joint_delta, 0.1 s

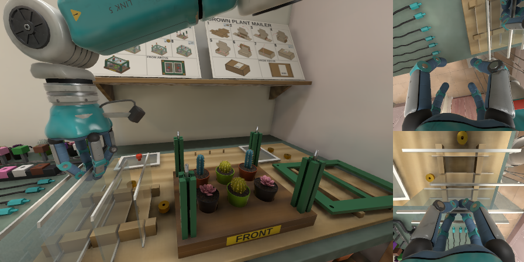R joints 106 3 -93 64 -70 73 124, 419 117 964, 1 0 -100, -69 72 0, 2, tips 0 -8 123, 7 0 123, 0 8 123, -8 0 123. L joints 95 77 -83 132 -76 80 12, 338 250 1041, 0 0 -100, 48 -88 0, 61, tips 0 38 123, 37 0 123, 0 -37 123, -37 0 123. Torso joints 470. Base. Camera 168 -21 1109, 93 -22 -29, -23 -97 0

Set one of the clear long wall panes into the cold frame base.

R528520524503519532470498t500510494i483500489m500484490r515500491 L500500500500500500500501t500501500i501500500m500499500r499500500 B500500500
